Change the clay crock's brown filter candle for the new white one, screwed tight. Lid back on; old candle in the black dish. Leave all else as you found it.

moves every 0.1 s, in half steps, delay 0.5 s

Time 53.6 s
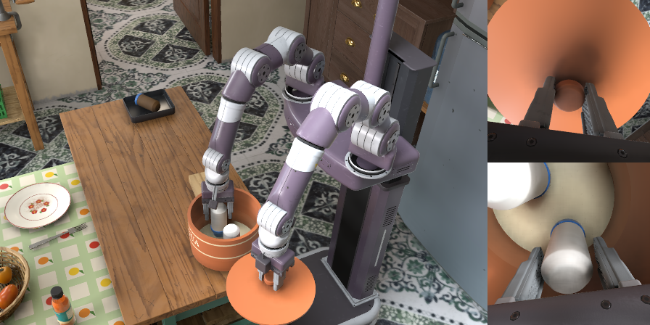C541 R484799531500600500402500481061e509683559 L521770448500600500575500434035e553661484

R501498503498382499500
R501498503500382500500
R501498503500380500500
R503498503500380500500
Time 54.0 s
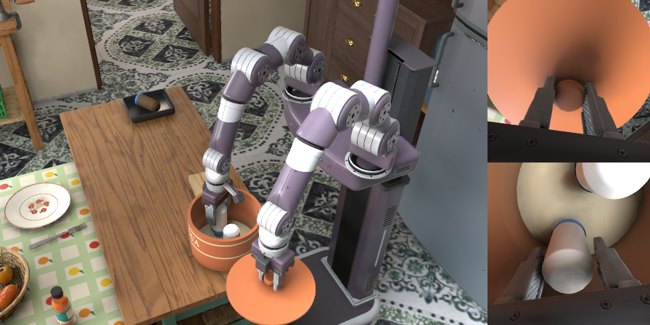C541 R484799531500600500454500411061e509683559 L521770448500600500575500434035e553661484

R501498503500382500500
R501498503498380499500
R501498503499382497500
R500498504500382500500
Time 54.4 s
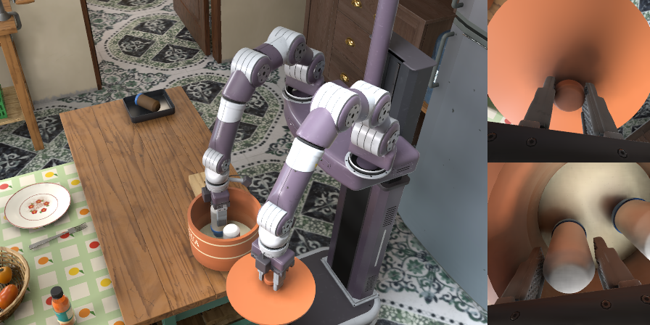C541 R484799531500600500540500408061e509683559 L521770448500600500575500434035e553661484

R500498504500382500500
R503498503500382500500
R501498503498382499500
R501498503498380499500
